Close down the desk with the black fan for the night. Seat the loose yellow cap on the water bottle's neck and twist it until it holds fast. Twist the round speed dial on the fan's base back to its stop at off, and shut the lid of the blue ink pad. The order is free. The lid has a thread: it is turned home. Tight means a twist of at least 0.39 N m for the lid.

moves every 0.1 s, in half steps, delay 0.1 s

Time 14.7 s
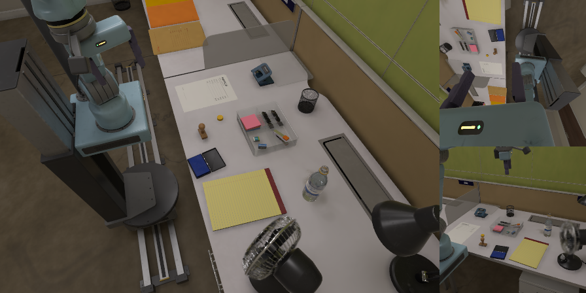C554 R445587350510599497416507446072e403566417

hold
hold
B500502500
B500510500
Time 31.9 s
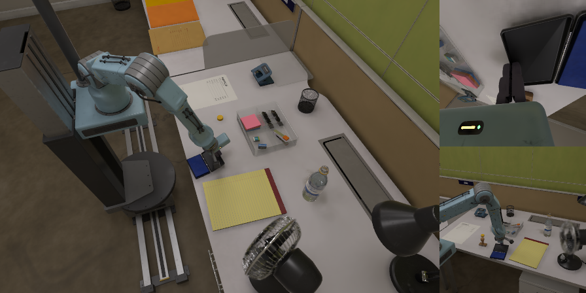C554 R495746411533593517417537459002e450622400

R491480492517500467500e476504470
R489482494517500467500e464514452
R489482494515500466500e458522444
R489484494515500466500
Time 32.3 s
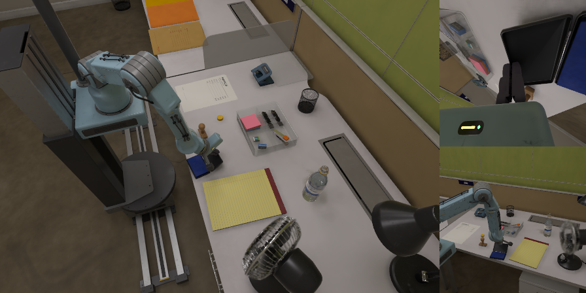C554 R493741410554579527429561465002e447621396

R488484493518500466500
R486486491518500466500
R485486490515500466500
R485488490517500467500
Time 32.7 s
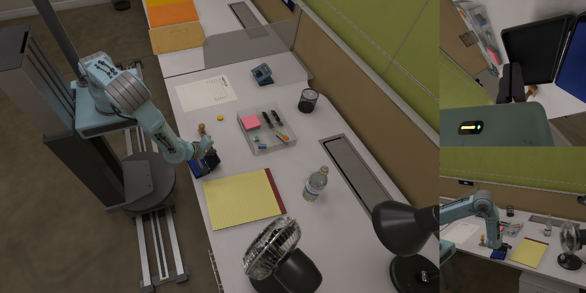C554 R491738409572559536447580474002e436628383

R485488490517500467500
R482490490516500464500
R480490489516500464500
R480492489515500466500
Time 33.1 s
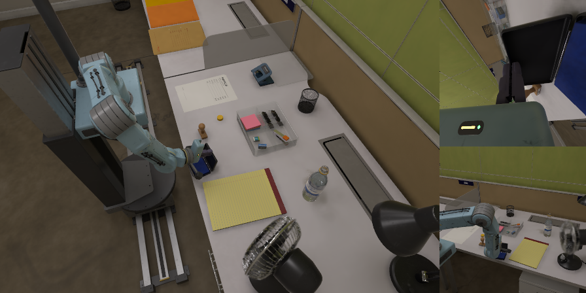C554 R487735407584535542469594485002e424639372

R480494489517500467500
R482496490515500469500
R485498490513500472500
R488498493508502481500
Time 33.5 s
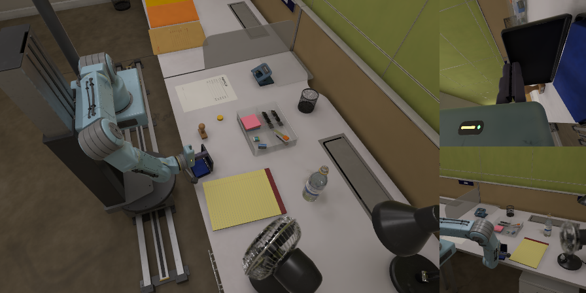C554 R483734405589508544493600496002e413654364

R494500498505500491500
hold
R500500500500500500500
hold
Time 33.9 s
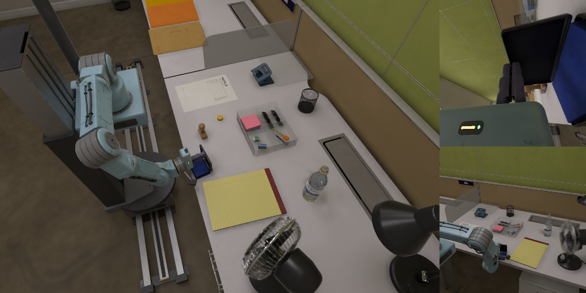C554 R481734404590498544502600501002e409660363

R500500500
hold
R500500500500500500511
R500500500
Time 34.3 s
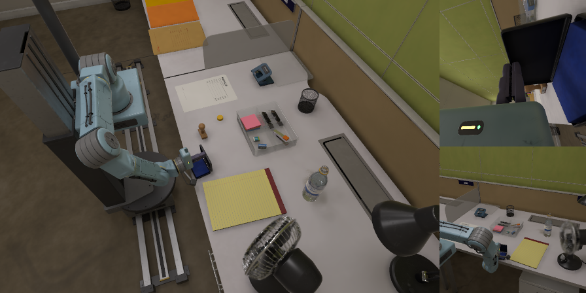C554 R481734404590498544502600501002e409660363

hold
hold
R498500499
R491500495
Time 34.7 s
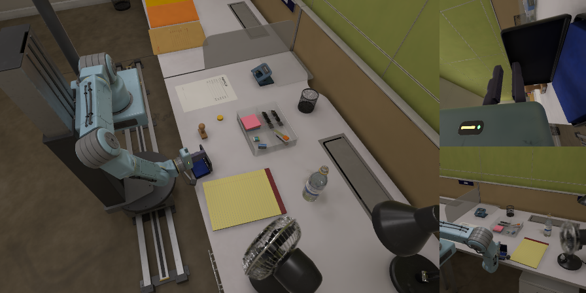C554 R481734404590498544502600501017e409660363

R484498492499500502500
R479496491496500507500
R482492490493500515500
R489480494488500524500
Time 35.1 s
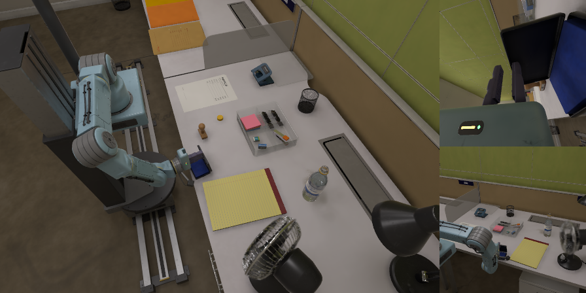C554 R478734403590501544499600500017e408657362

R497472500485500531500
R511468509485500534500
R524472515485498534500
R539484522483498533500
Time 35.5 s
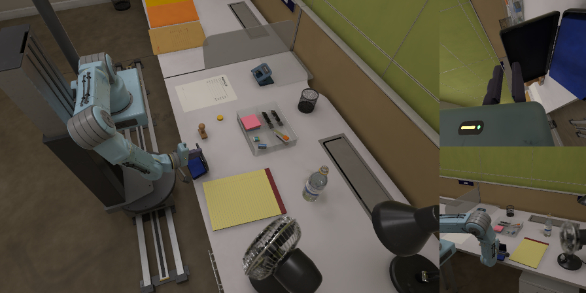C554 R478728402587524542478597490017e413638368

R548498524483500533500
R545516524485500531500
R533530517486500530500
R515536507488500527500
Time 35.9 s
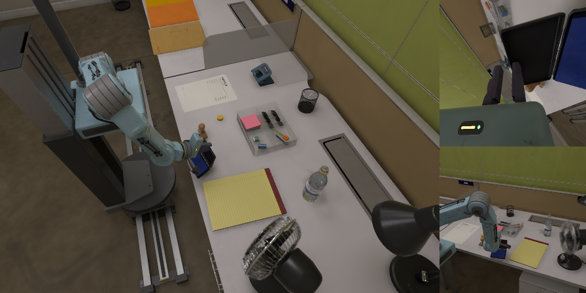C554 R487728407578549539456587478017e428623380

R496534499491500521500
R473524486493500512500
R455514476495500506500
R448508475
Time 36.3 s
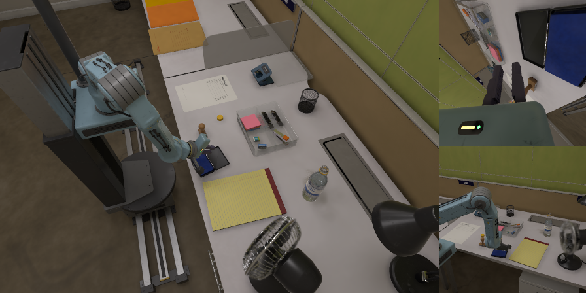C554 R486734407569563535443578472017e434622385

R454510477e469504477
R460516480e474514476
R461524481e478520477
R469532485e485528477
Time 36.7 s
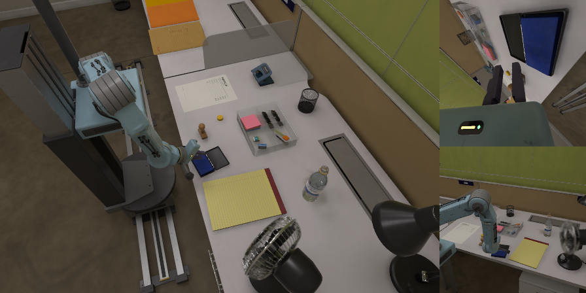C554 R476737402569564534443577471017e429623380

R475534487
R484534492
R489528494
R494522498
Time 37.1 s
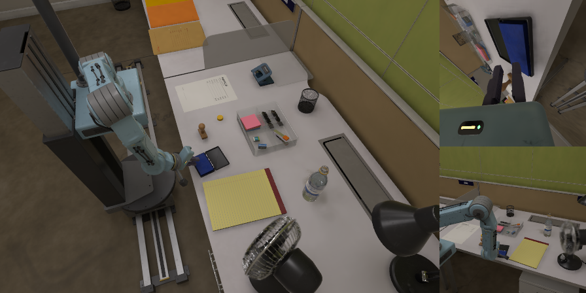C554 R470744399569564534443577471017e426630376

R497516497
hold
hold
hold
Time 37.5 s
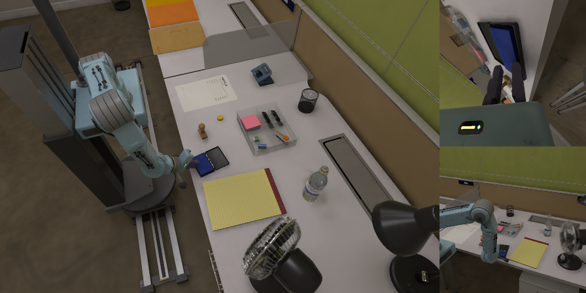C554 R470747398569564534443577471017e426633375

hold
hold
hold
hold
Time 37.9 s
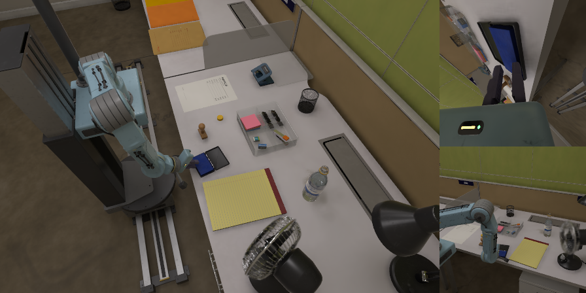C554 R470747398569564534443577471017e426633375

hold
hold
hold
hold
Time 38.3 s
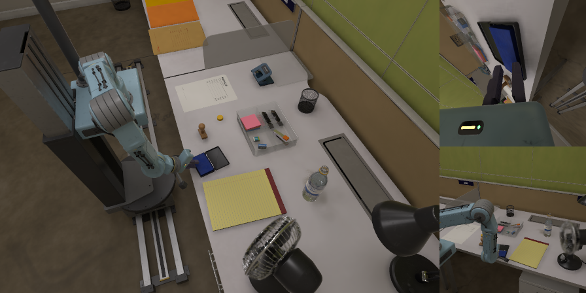C554 R470747398569564534443577471017e426633375

hold
hold
hold
hold
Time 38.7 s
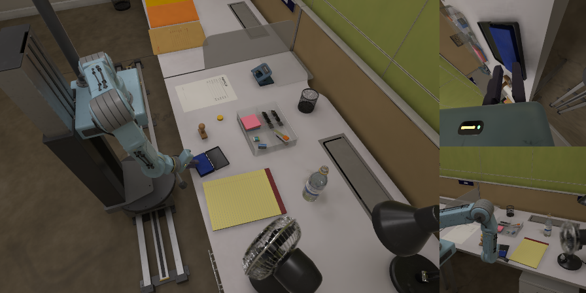C554 R470747398569564534443577471017e426633375

hold
hold
hold
hold
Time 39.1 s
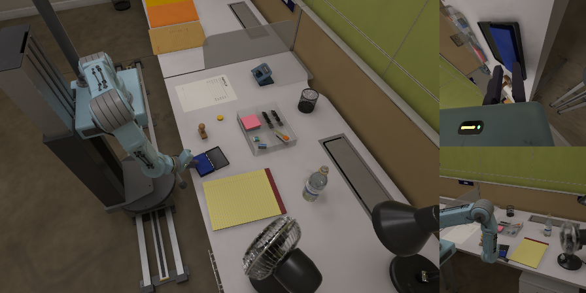C554 R470747398569564534443577471017e426633375

hold
hold
hold
hold
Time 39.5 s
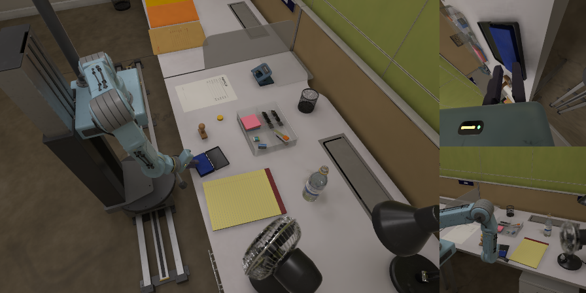C554 R470747398569564534443577471017e426633375

hold
hold
hold
hold
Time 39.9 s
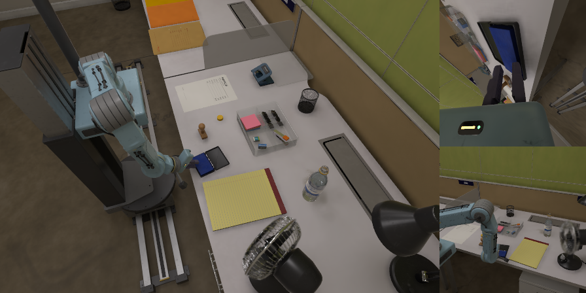C554 R470747398569564534443577471017e426633375

hold
hold
hold
hold
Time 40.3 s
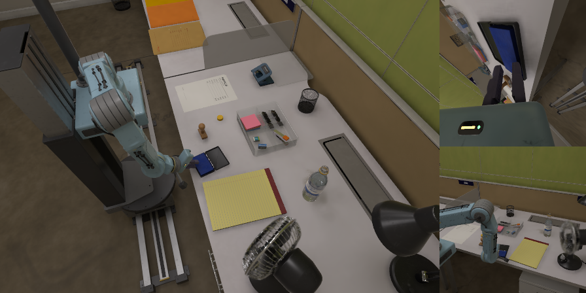C554 R470747398569564534443577471017e426633375

hold
hold
hold
hold
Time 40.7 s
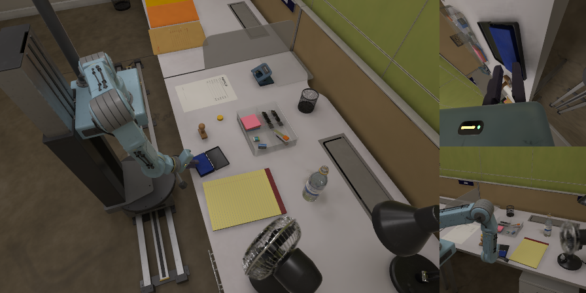C554 R470747398569564534443577471017e426633375

hold
hold
hold
hold
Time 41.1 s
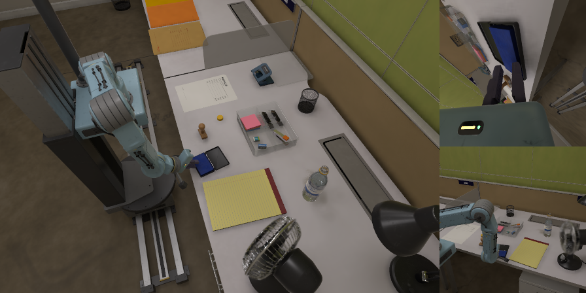C554 R470747398569564534443577471017e426633375

hold
hold
R503488503499502504500
R511472506495500509500
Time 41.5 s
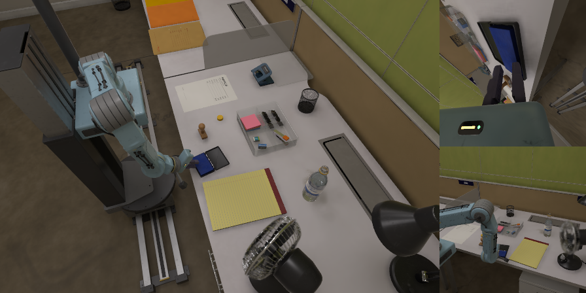C554 R470747398569564534443577471017e426633375

R523458513490498518500
R536454519486500530500
R554472529478500542500
R563496534476498548500
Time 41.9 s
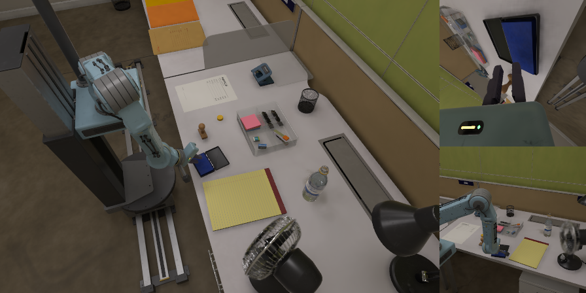C554 R474739401560575530433567467017e433620385

R551506526481498539500
R533504517486498527500
R524502512489500522500e532494542
R527502512491500521500e541494554
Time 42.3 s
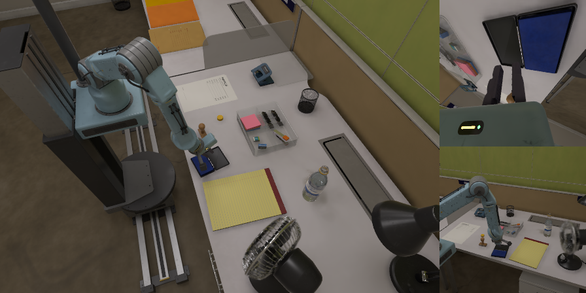C554 R485739406536592518419540458017e447613402

R527504512489500520500e553498577
R525508513488500521500e567506602
R530514517489498522500e572518617
R532518518488498524500e568530616
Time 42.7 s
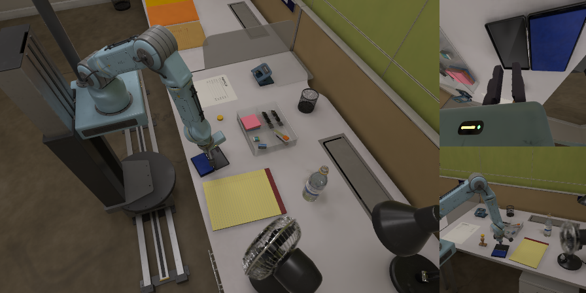C554 R490740409521597511414524456017e458613418

R530518517488500524500e559538608
R530518517488500521500e549542595
R524522515490500518500
R514516509494500511500
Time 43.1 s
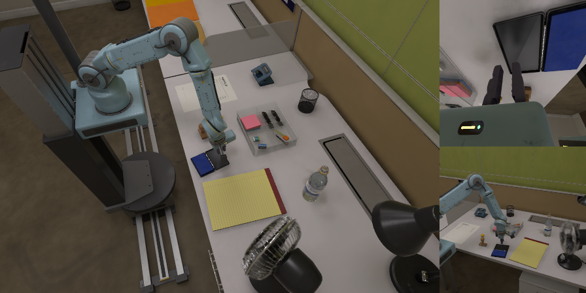C554 R497743412505600503412506453017e470620441

R506506502
R501500498
hold
hold
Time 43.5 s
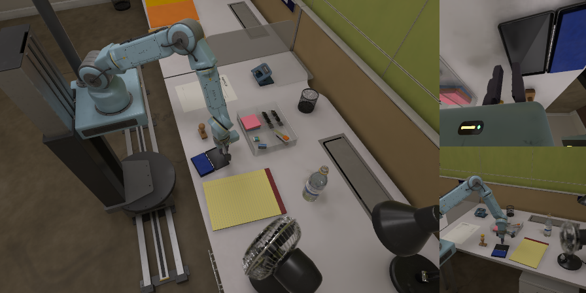C554 R499745413500600500412500453017e473624447

hold
hold
hold
hold
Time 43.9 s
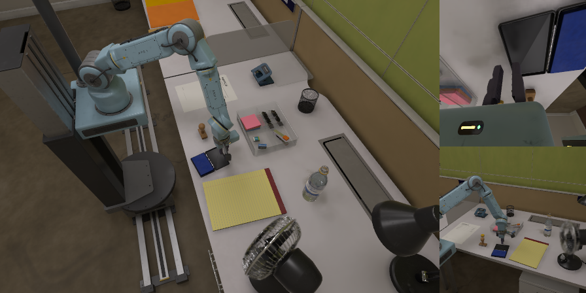C554 R499745413500600500412500453017e473624447

hold
hold
hold
hold
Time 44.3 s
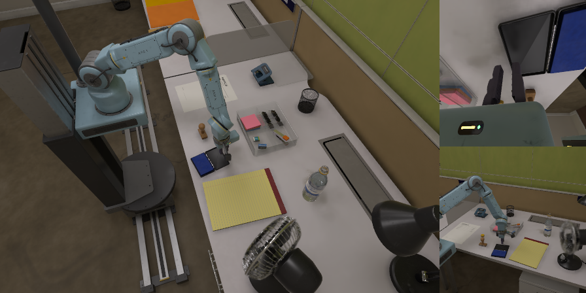C554 R499745413500600500412500453017e473624447

hold
hold
hold
hold
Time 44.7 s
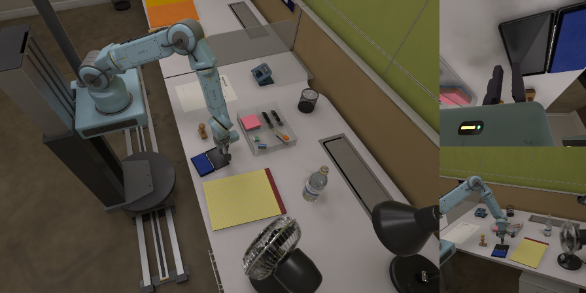C554 R499745413500600500412500453017e473624447

hold
hold
hold
hold
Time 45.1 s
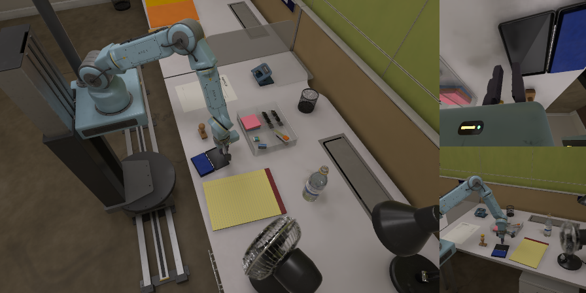C554 R499745413500600500412500453017e473624447

hold
hold
hold
hold
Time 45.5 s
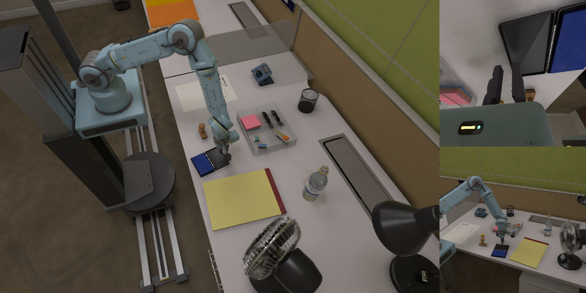C554 R499745413500600500412500453017e473624447

hold
hold
hold
hold
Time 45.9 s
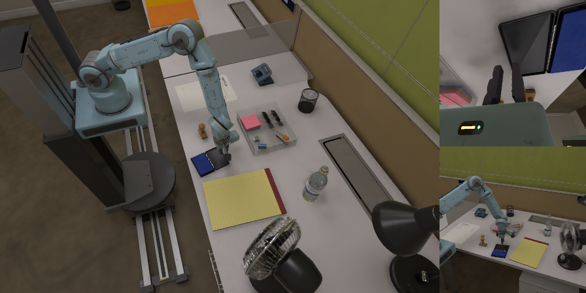C554 R499745413500600500412500453017e473624447

hold
hold
hold
hold
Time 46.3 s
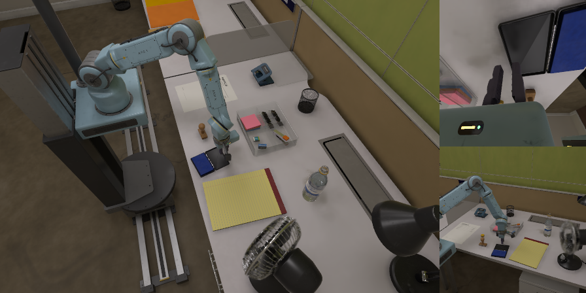C554 R499745413500600500412500453017e473624447

hold
hold
hold
hold
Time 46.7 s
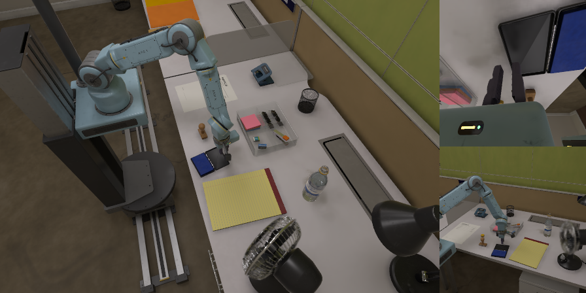C554 R499745413500600500412500453017e473624447

hold
hold
hold
hold
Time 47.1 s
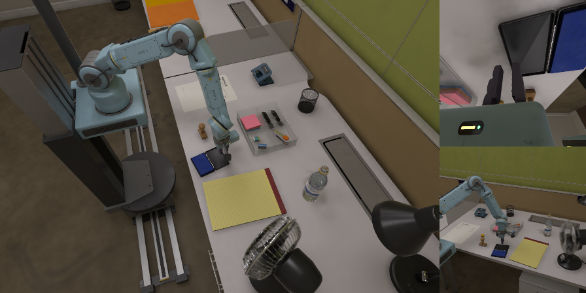C554 R499745413500600500412500453017e473624447

hold
hold
hold
hold
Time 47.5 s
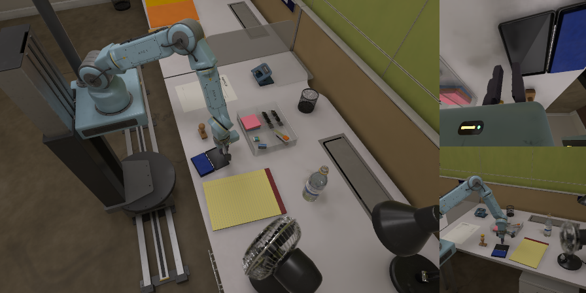C554 R499745413500600500412500453017e473624447

R500508500500502500500
R503518500
R503526500
R500528500
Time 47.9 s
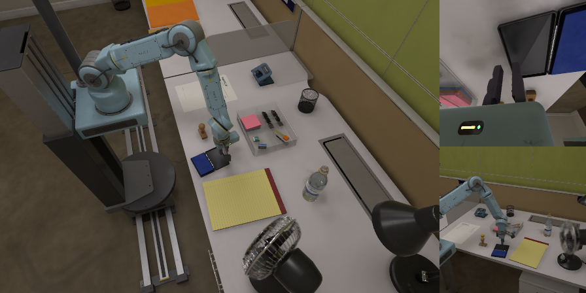C554 R500747413500600500411500454017e474626447

R500522500
R500516500
R502510501
hold
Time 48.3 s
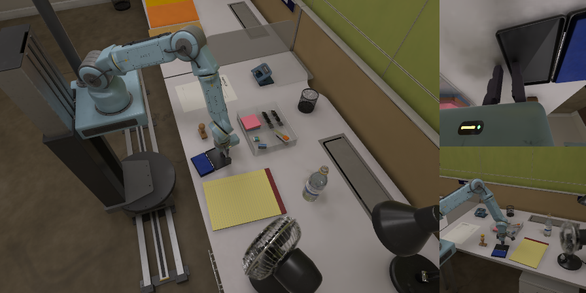C554 R500751413500600500411500454017e475629446

hold
hold
R500508500502500501483
hold
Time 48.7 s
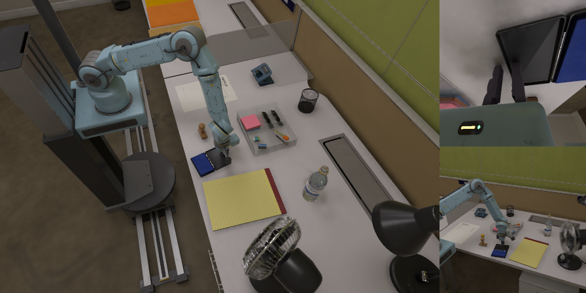C554 R500751413500600500411500454017e475630446

hold
hold
hold
hold
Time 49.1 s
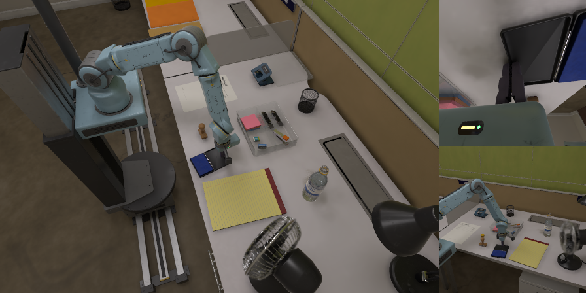C554 R500751413500600500411500454002e475630446

R497506500
R497504500
R497500500501500498500
R500494500505500491500
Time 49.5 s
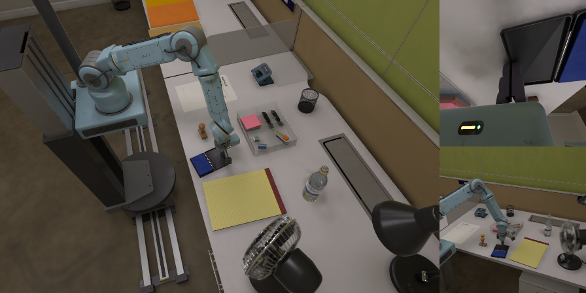C554 R500751413500600500411500454002e475630446

R500488500510502482500
R500482500513502475500
R501478498514500470500
R500480497514500473500
